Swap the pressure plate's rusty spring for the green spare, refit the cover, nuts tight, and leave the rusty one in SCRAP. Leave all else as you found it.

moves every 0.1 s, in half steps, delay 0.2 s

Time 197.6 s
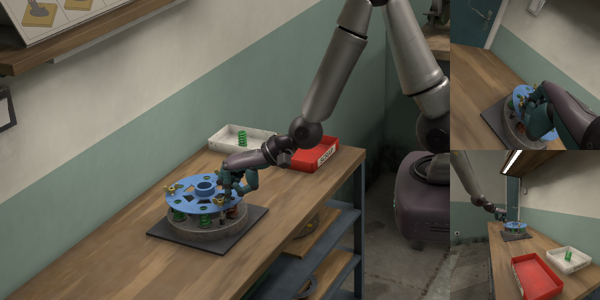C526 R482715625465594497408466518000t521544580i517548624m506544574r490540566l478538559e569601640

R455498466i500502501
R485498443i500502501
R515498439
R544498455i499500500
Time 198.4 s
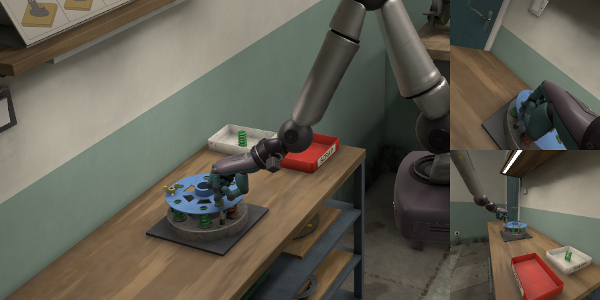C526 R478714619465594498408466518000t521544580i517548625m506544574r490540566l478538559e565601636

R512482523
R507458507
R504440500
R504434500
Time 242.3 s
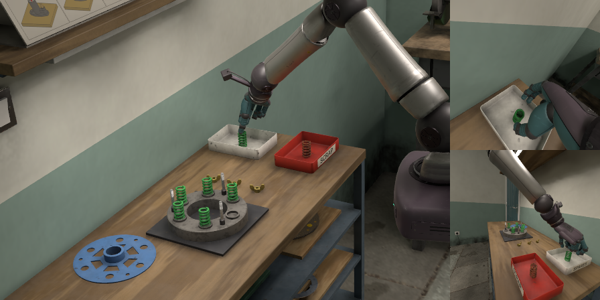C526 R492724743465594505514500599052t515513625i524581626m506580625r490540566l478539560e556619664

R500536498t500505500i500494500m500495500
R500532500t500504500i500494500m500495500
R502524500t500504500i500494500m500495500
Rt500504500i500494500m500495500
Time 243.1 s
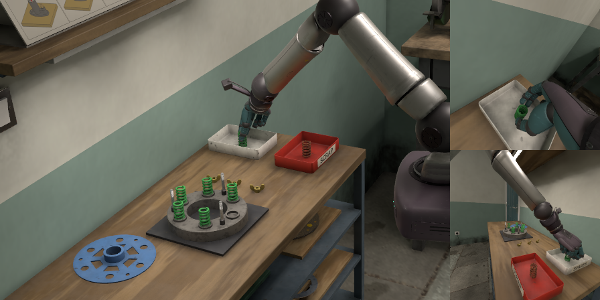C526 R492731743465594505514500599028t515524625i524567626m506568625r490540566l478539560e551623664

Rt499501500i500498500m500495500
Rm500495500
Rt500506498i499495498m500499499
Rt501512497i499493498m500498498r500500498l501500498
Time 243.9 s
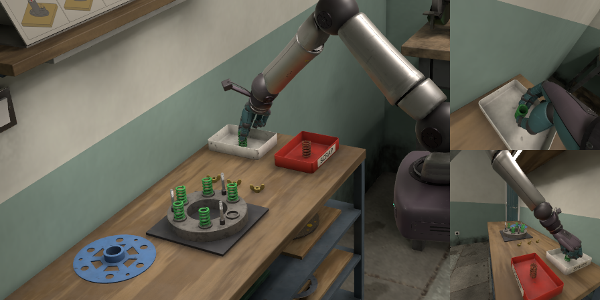C526 R492731743465594505514500599019t515528624i524562626m506562625r490540564l479539558e551623664

R502486500r500500497l500500498
R502468498r500500497l500500498
R500440494500498500500t502513496i499491497l500500498
R501414486r500501497l500501498
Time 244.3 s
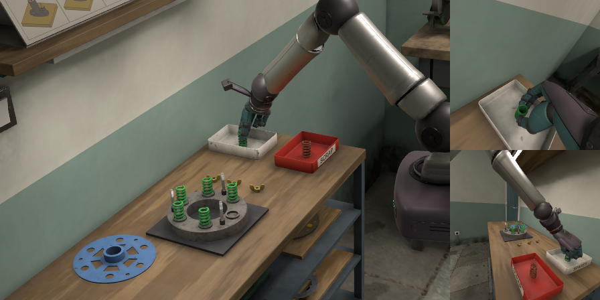C526 R492731743465594505514500599018t515528625i524562626m506562625r490540561l479540555e552623664

R501388470500494500500l500501498
R498378448500490500500t502514496l500501498
R497390415500484500500t503515496i498491497m500494498r500501499
R495414387500478500500t503516496l500501499e556434434
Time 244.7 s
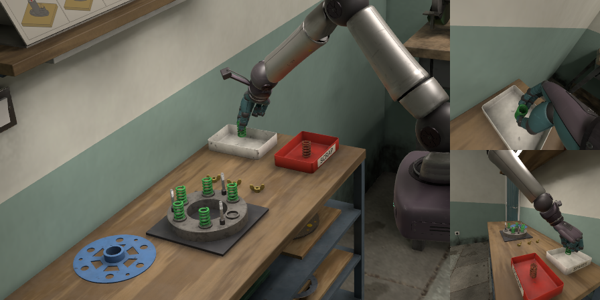C526 R492720742465594505513500599018t515528624i525561626m506562625r490541558l479541553e558617664

R493448365500474500500r499501499
R490472353500470500500r499501499
R493490347498470500500
R493496345498470500500
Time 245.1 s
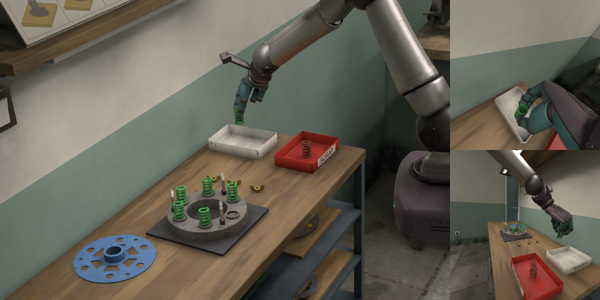C526 R491706727465594501503500600018t515528624i525561626m506561625r490542557l478542551e567606655

R493498343498470500500
R491498343500470500500
R493498343500468500500
R493500345500468500500e523480442
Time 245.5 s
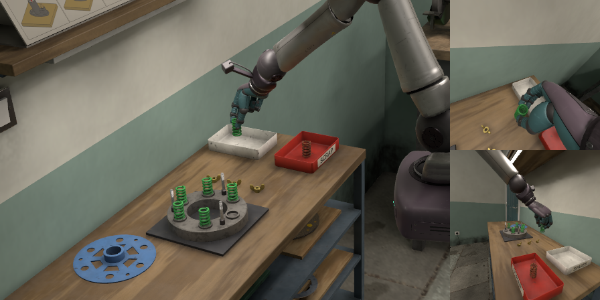C526 R489704704465594496488500599018t515528624i525561626m506561625r490542556l478542551e572601644

R493500345500468500500
R493500345498470500500
R493500345498470500500
R493498345498470500500
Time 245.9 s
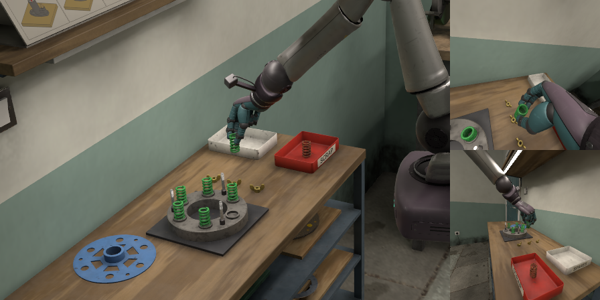C526 R487704680466594490471500596018t515528624i525561626m506561625r490542556l478542551e575597635

R493500345500470500500
R493502345500470500500
R492518353500470500500t504515496i498490497m499494497r500501500
R493538367500474500500
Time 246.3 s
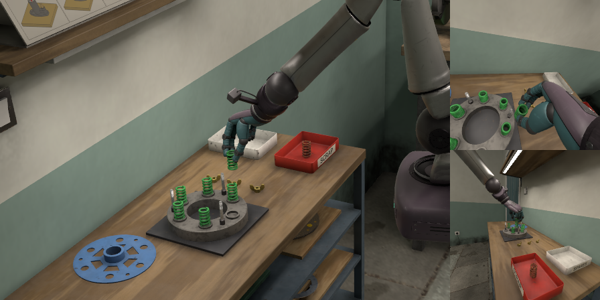C526 R485704656468594485457500590018t515528624i525561626m506561625r490542556l478542551e578595630

R496562405498480500500
R499576444
R502568476
R503550492
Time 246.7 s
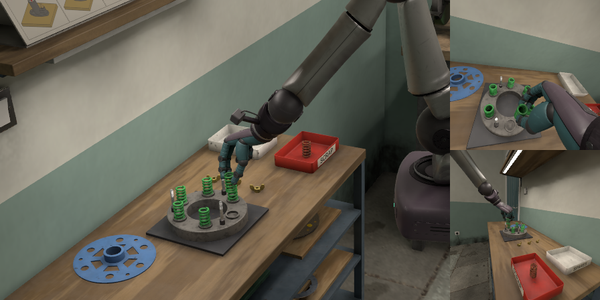C526 R483709635471594481445500583018t516528624i525562626m506561625r490543556l478542551e575596626

R504528498
hold
hold
hold
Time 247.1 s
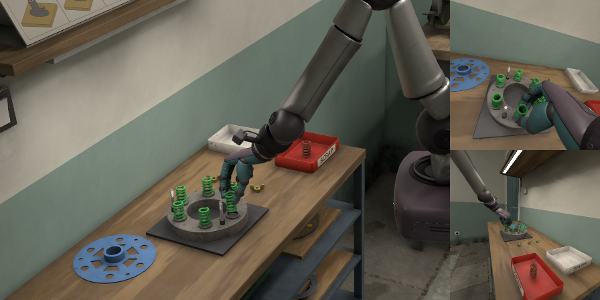C526 R483718632472594479443501582018t516528624i525562626m506561625r490543556l478542551e568599626

hold
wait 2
Rt501516496
R502498504
hold
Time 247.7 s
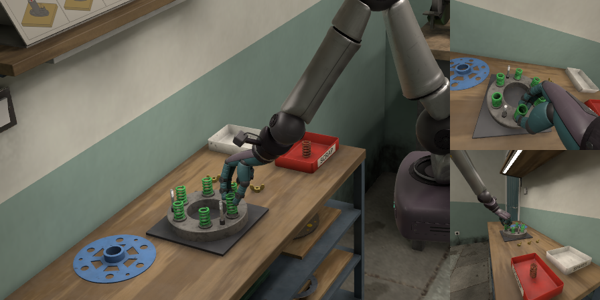C526 R483719632472594479443501582018t516528624i525562626m506561625r490543556l478542551e567599626

hold
hold
hold
R502500502
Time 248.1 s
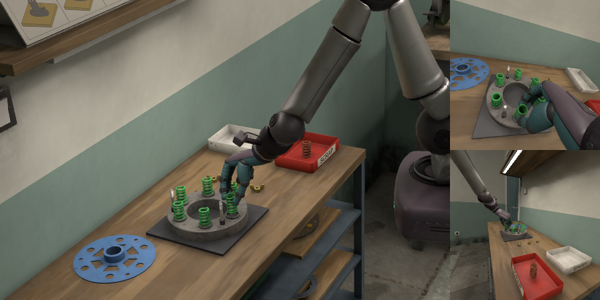C526 R483719632472594479443501582018t515528625i525561626m506561625r490543556l478542551e567599627

R502504502
R502508502
R502512502
R502514502
R502514502
R502510502i497489496m500495498
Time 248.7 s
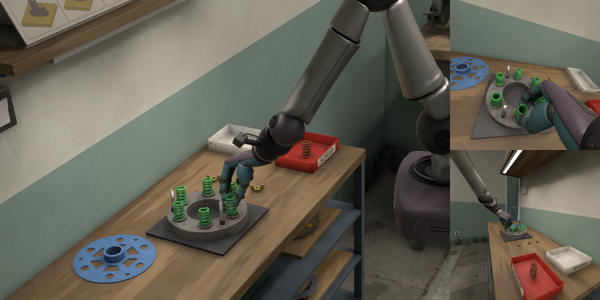C526 R483720632472594479443501582018t515528625i525561626m506561625r490543556l478542551e566600627

hold
R504502500
hold
hold
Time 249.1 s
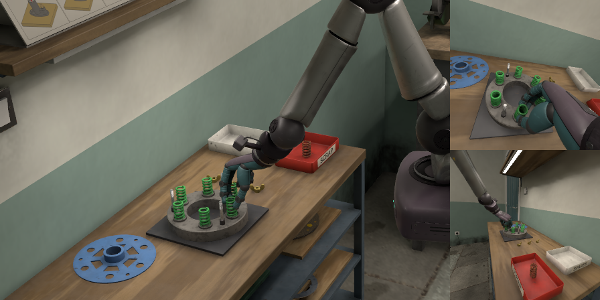C526 R483722632472594479443501582018t515528625i524561626m506561625r490543556l478542551e564601627

R502500500
hold
Rt502508498i499495498m500498499
R502498502t500501500i500500501m500499500
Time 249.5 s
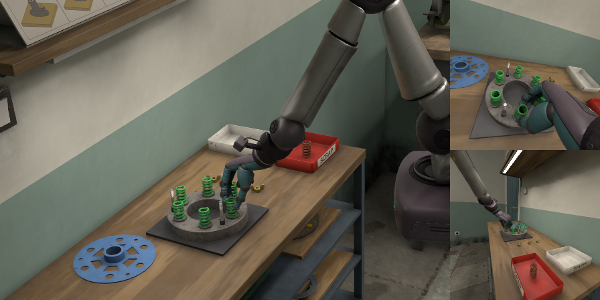C526 R483722632472594479443501582018t515528625i524561626m506561625r490543556l478542551e564601627

R502492502t500498500i500502500m500502500
R502484502t500496500i500504500m500504500
R502472500t500490500i500512499m500511500r500499502l500499501
R502460500t500480499i499522499m500522500r500498504l500500503
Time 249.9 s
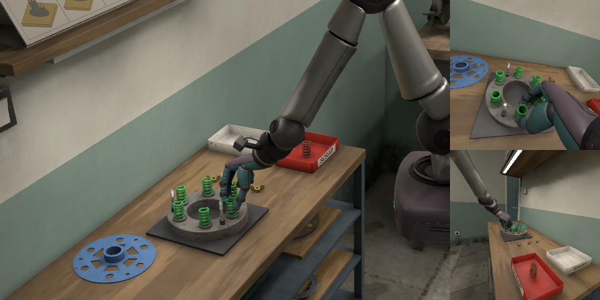C526 R483721632472594479443501582023t515526625i524564626m506563625r490543556l478542551e565600627

R496444498i500520499m500521500r500499503l500499503
R486430497t500489499r500499506l501498506
R459428487502500500500t500497500i500504500m501505500
R422444473502498500500r500499505l500500503
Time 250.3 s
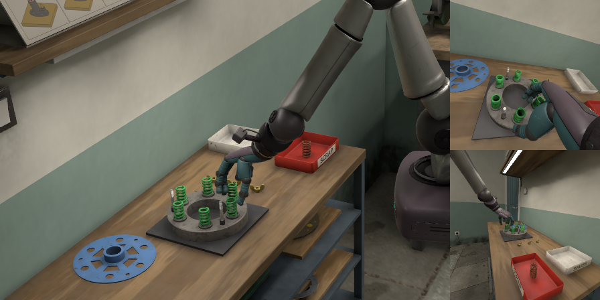C526 R483716632472594480443500582062t515508624i524585625m506584625r490541560l478541554e568599626

R387464462502498498500r500500502l500500502
R363484452502496496500r500500502
R354492452
R352496449
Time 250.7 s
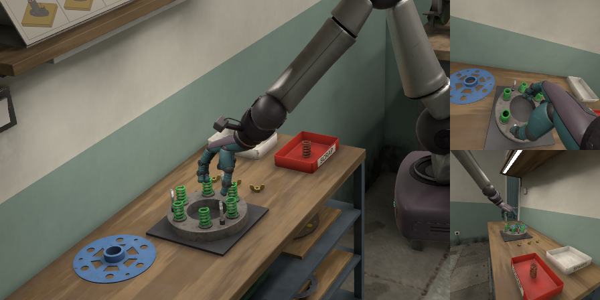C526 R471707629472594481442500582065t515507624i524587625m507587625r490540565l478539559e569598626

R352498449502498498500e392570497
R352498449502498498500e392580493
R352500449502496498500e393590487
R352506449
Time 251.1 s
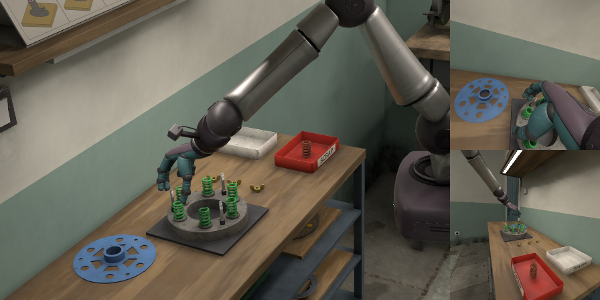C526 R445707620475595481441500581065t515507624i524587625m507587625r490540566l478539559e549610628

R359524454500498498500
R375556459502498500500
R402584468
R434602478
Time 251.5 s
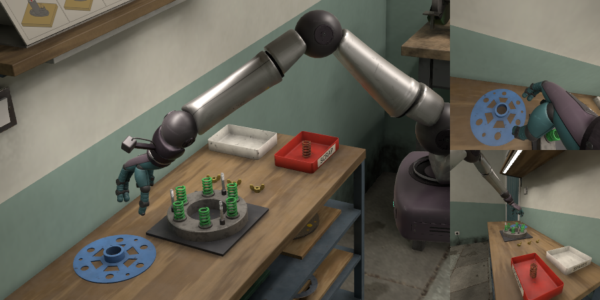C526 R423710613477595482440501580065t515507624i524587625m507587625r490540566l478539559e533626625

R461598489
R482580497500500502500
R492556499
hold
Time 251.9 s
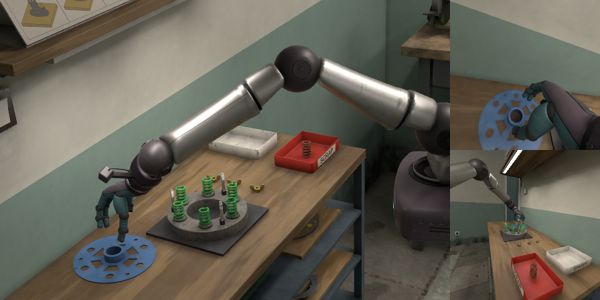C526 R414725610477596482439500580065t515507624i524587625m507587625r490540566l478539559e524641622

R502514500500500500500
hold
hold
hold
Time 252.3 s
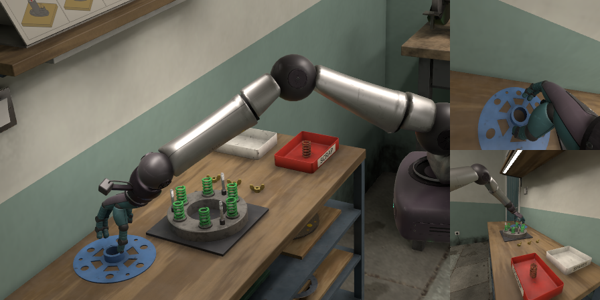C526 R414729610476595482439500579065t515507624i524587625m507587625r490540566l478539559e523643622

hold
R502508502t500505500i500495500m500495500
R504520502
R504532502t500505500m500495500e493516489
R504538502t500504500i500495500m500495500
R502532502t500504500i500495500m500495500
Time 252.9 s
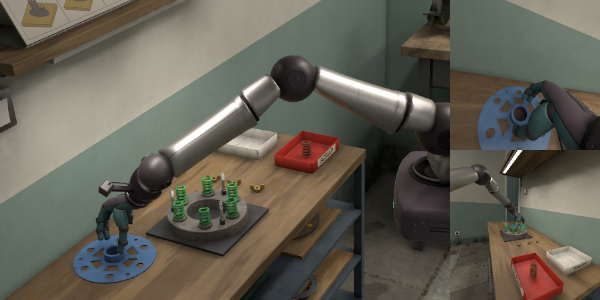C526 R414731610477596482439500580057t515511624i524583625m507583625r490540566l478539559e522644622

R502524502t500504500i500495500m500495500
R502514502t500504500i500495500m500495500
Rt500504500i500495500m500495500
Rt500504500i500495500m500495500
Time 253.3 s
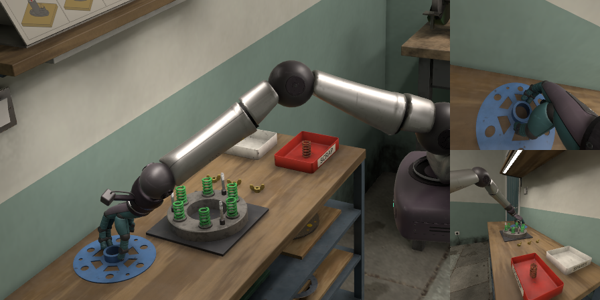C526 R414736610477596482439500579047t515515624i524577626m507577625r490540566l478539559e521646620

Ri500498500m500498500
Rt501515497i499493498m500494498r500500498l501500498
Rt502526494i499488497m499489496r500500497
Rt502528493i499486497m499487496l501501497
Rt502529493i498484497m499486496r500500497
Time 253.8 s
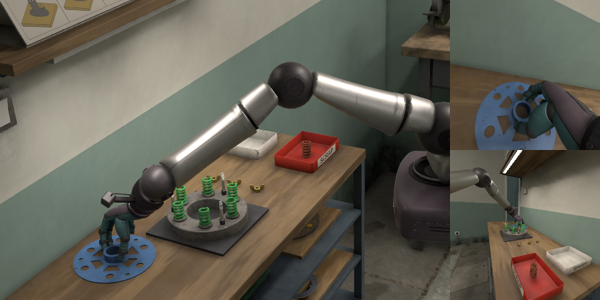C526 R414737610476596482439500580042t515517624i524574626m507574625r490540566l478539559e521647620

Rm500486496r500500497l501500498
Rr500500497l500500498
Rt503528492r500500497l500500498
hold
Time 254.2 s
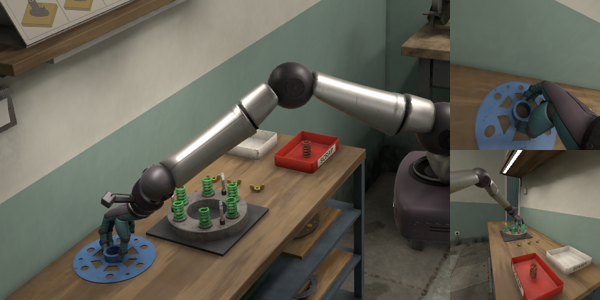C526 R414737610477596482439500579040t515519624i523574625m506574625r490540562l479540556e521647620

Rr500501497l500501498
hold
R502496502
R502488502r500501498l500501498
R504474502
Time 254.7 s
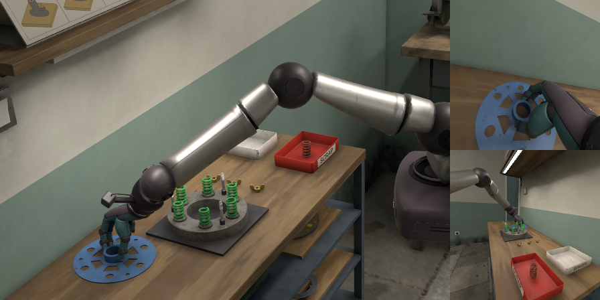C526 R414737610477596482439500580040t515519624i523574625m506574625r490541558l478541552e521647620

R504448502
R506418504r499501499
R511390507
R521370514
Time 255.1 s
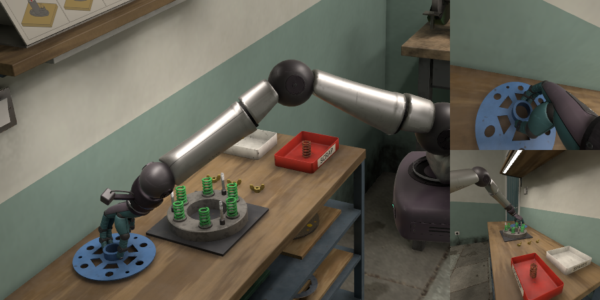C526 R414732610477596482439500579040t515519624i523574626m506574625r490542556l478542551e522644621

R540368523
R563382537e564402529
R588416553
R607450563
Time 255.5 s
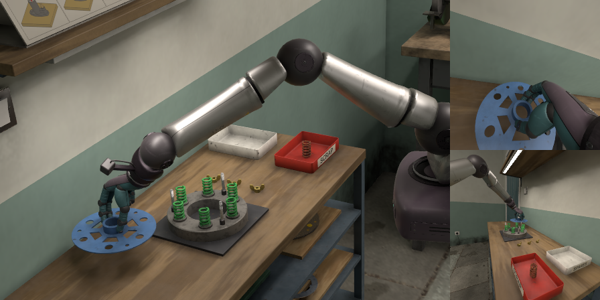C526 R417716612476595482439500580040t515519624i523574626m506574625r490542556l478542551e527635624

R620478572
R626490575
R628496575
R628496575
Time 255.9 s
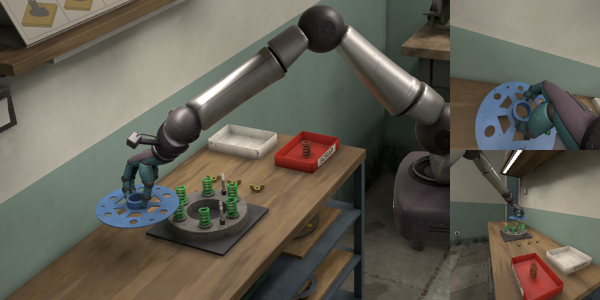C526 R432708621476595482439500579040t515519624i523574626m506574625r490542556l478542551e539620629

R630496575
R626496575
R617496568e578450502
R599498558e564462497
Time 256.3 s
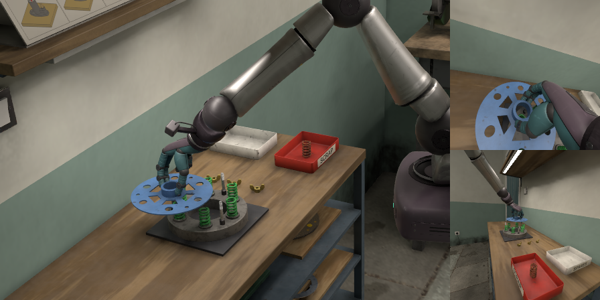C526 R454708633476595482439500579040t515519624i523574626m506574625r490542556l478542551e556606633

R573502540
R546508526
R525508512
R511504507
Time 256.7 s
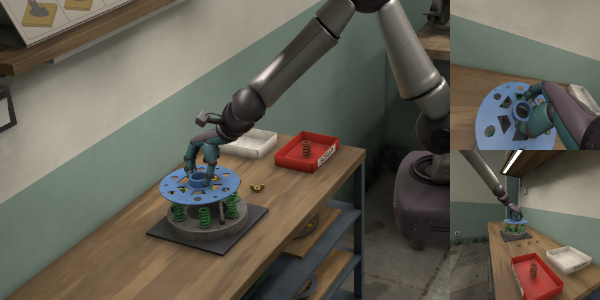C526 R466708640476595482439500579040t515519624i523574626m506574625r490542556l478542551e563602632

hold
hold
hold
R502496502
R502500502
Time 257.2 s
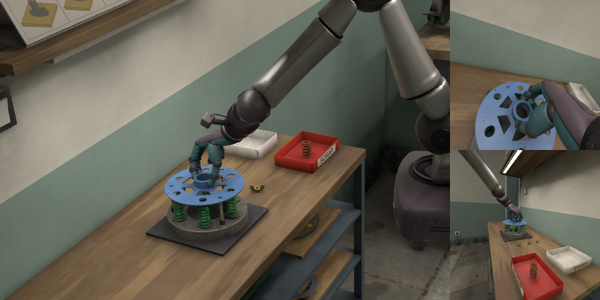C526 R468710641477596482439500579040t515519624i523574626m506574625r490542556l478542551e564601632

R502502502502500500500
R502504500
R502504500502500498500
R502506500
R502510502
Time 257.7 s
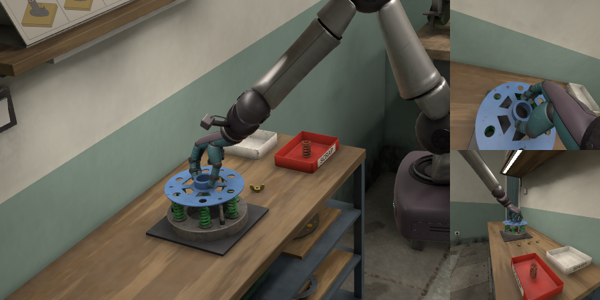C526 R468711641477596483439499579040t515519624i523574626m506574625r490542556l478542551e563601631

R502512500
R502512500
R504512500
R504510502
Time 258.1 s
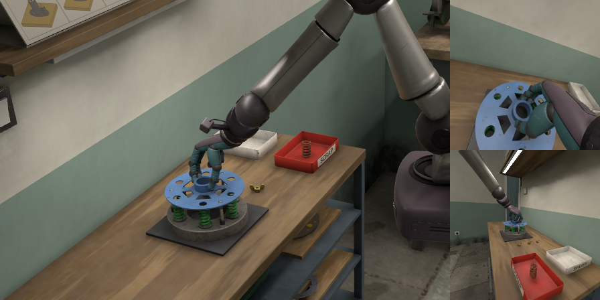C526 R467713641478596483439500579040t515519624i523574626m506574625r490542556l478542551e562602631

R504512502
R502508502
hold
R502500500
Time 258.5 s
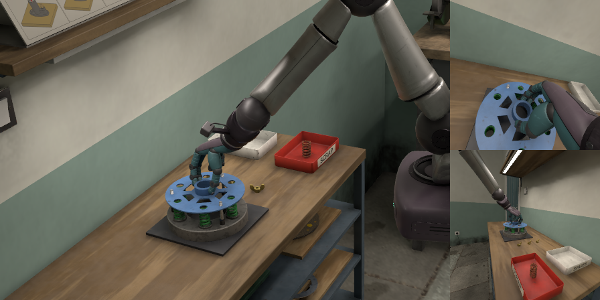C526 R468715641478596483439500579040t515519624i523574626m506574625r490542556l478542551e561603631

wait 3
R502502500t501515497i499492498m500493498
R502498500t500499500i500499500m500499500
R502490500t500498500i500502500m500502500
R504476500t500496500i500504500m500504500
R502450500t500491500i500510500m500510500r500499502l500499501
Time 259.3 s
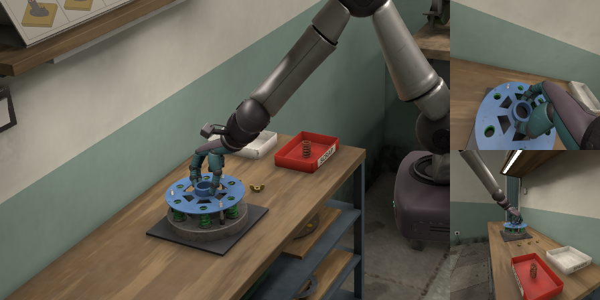C526 R467715642477596483439500579042t515517624i523575626m506574625r490542556l478542551e560603631

R504432500t500491500i500510500m500511500r500498506l501497503
R502440502t500494500i500506500m500506500r500499505l500499504
R504462500t500499500r500499503l500499503
Rr500500502l501499505
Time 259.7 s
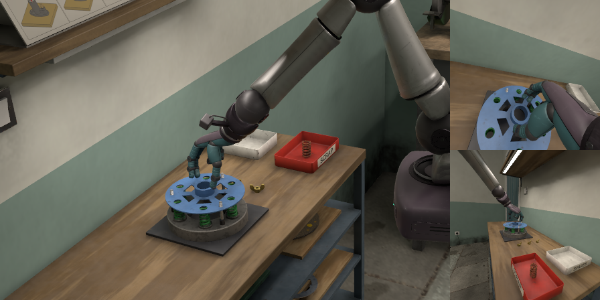C526 R467708641477596483439499580061t515509624i524585626m506585625r490541559l478540553e563601632

Rr500500502
R502496502r500500502l501500504
Rr500500502l500500502
Rr500500502
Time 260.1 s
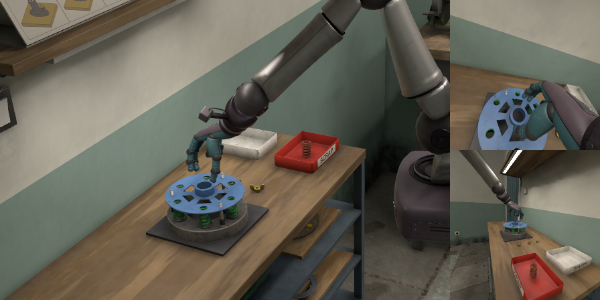C526 R468705641478596483439500579061t515509624i524585626m506585625r490541563l479539558e566600632

hold
Rt500498500i499503500m500495499
Rt501492501i497510501m499478490r500500501
Rt500484500i494516499m499465472
Rt501483499i494516498m500467457
Rt500488498i495510498m501481465r500500501
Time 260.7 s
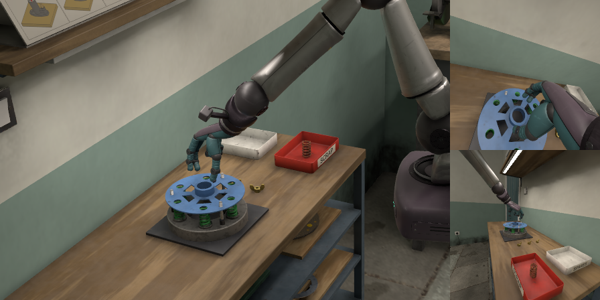C526 R468705641477596483439500579062t515506625i522590626m506577623r490541565l478539559e566600633

Rm501494482
Rm500498493
Rm500500495
R504498504500502500500t500505501i499495501
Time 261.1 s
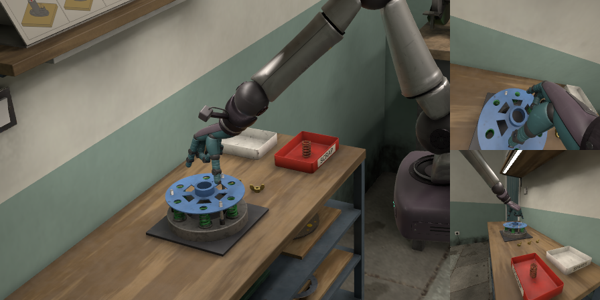C526 R468705641477596483439500579070t515489623i516605624m506543580r490540566l478539559e566600633

R509498517500506502500t500511501i499488501
R517498538500512502500t500513501i500488500
R527500564500522502500t500512500
R537500589500530502500t500512500i500492499
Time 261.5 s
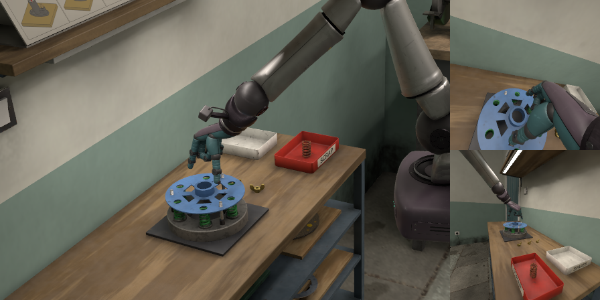C526 R468705642477596483440500580061t515494624i515597626m506544575r490540566l478539559e567600633

R543500608498538502500t500512500i500488500
R548498618498542502500t500503500i500496500
R550500625498544502500t500511499i501489499m500500498r500500498l501501499
R550506625500544502500t500503500i500496500m501500500r500499500l501500500
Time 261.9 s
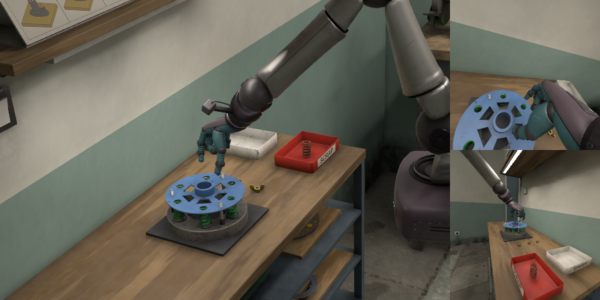C526 R472705653474596486451499587039t515509625i515584625m506544575r490540566l478539559e568599633

R548522622500542502500t500503500r500500501
R547542614500540500500t500504500i500495500m500500501r500500501e471516514
R538570594500534500500t501514498i501485498m500500497r500501498l500501498
R530592571500526500500t500501500i500502500m499500500r500500499l500501500
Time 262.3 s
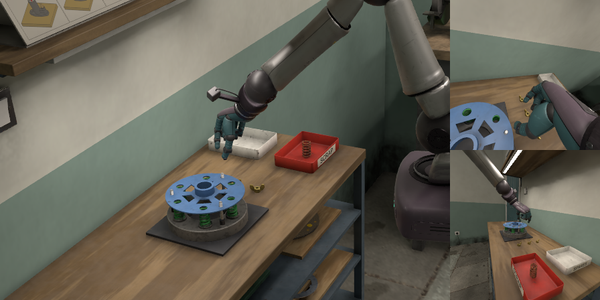C526 R479706672471595492472500596030t515515624i515577625m507543574r490540566l479539559e569599636

R518604544r500500501l500500501
R512602523500508500500t499493501i499509501m500500502r500500501
R505584508
R504562502
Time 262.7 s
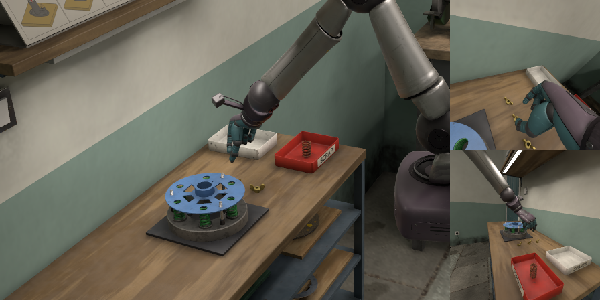C526 R484720685470595496488500599026t515519624i515576625m506543574r490540566l479539560e558606638

R504536500t500499500
hold
hold
hold
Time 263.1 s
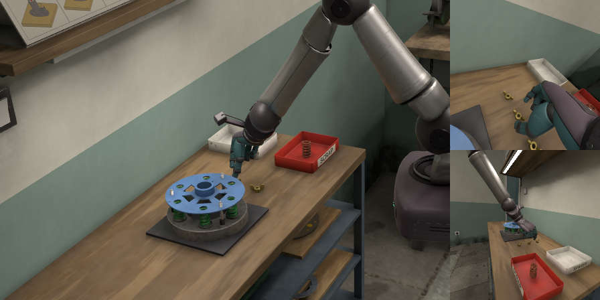C526 R485730686470595496489500599029t515517624i515577625m506543575r490540566l479539560e552610638

hold
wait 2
R500512500t500505500i500495500
R500522500
R500534500t500505500i500495500
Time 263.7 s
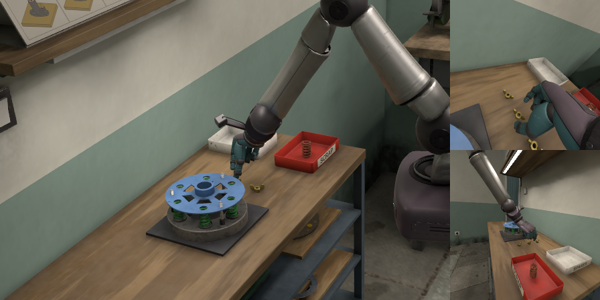C526 R485730686470595496489500599029t515517624i515577625m506543575r490540566l479539560e552610638

R502538500t500504500i500495500
R502534500t500504500i500495500
R502524500t500504500i500495500
R502514500t500505500i500495500
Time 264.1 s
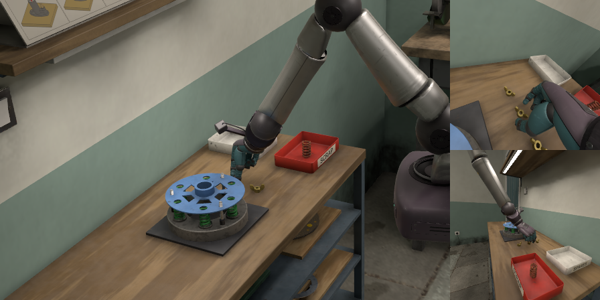C526 R484735686470595496488500599019t515522625i515570625m506543575r490540566l479539560e549612638

Rt500505500i500495500
Rt500505500i500495500
Rt500505500i500495500
Rt500505500i501495500
